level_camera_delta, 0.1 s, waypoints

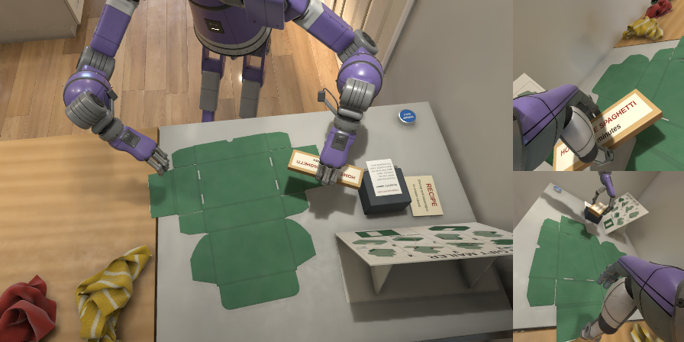R -301 888 490, 0 100 0, 93 0 -37, 75, tips 15 2 124, 21 92 125, 4 92 125, -12 93 122. L 180 882 459, -2 100 -2, 35 3 93, 55, tips 15 -9 124, 21 -79 125, 4 -79 125, -12 -79 122. Base. Camera 1030, -1 89 46, 100 1 0

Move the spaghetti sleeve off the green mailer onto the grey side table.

R500499500500500499501t500500500i500500500m500500500r500500500 L500500500500498500486t499477497i500514498m500506499r500503500 B504491603
